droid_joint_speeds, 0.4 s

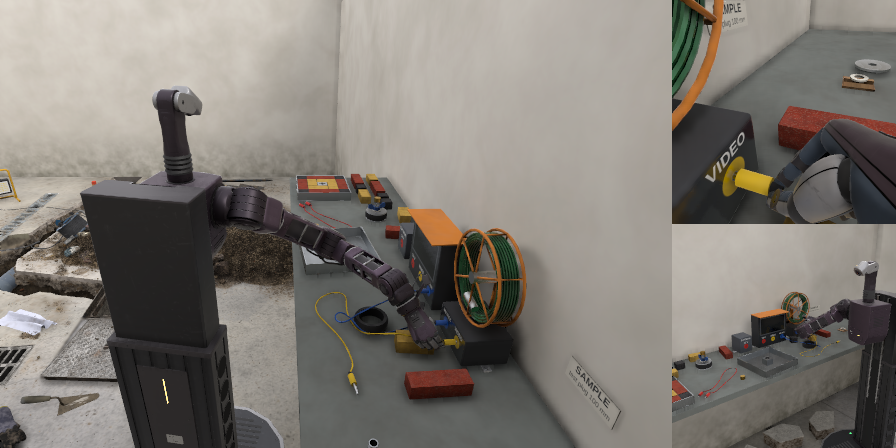R joints 48 33 117 95 137 43 -141, 9 -689 44, 19 -61 -77, -97 -24 -5, 0, tips 12 35 104, 14 45 106, 5 37 60, -8 34 53, -18 33 48. Torso joints 696. Base. Camera -858 -494 776, 90 10 -43, 13 -99 4

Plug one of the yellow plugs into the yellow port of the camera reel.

[0.00, 0.03, 0.00, -0.06, -0.05, -0.03, 0.05, 1.00, 0.000, 0.000, 0.000, 0.000, 0.000, 0.000, 0.000, 0.000, -0.009, -0.001, 0.000, -0.006, 0.001, 0.000, -0.009, 0.000, 0.000, 0.000, 0.000]
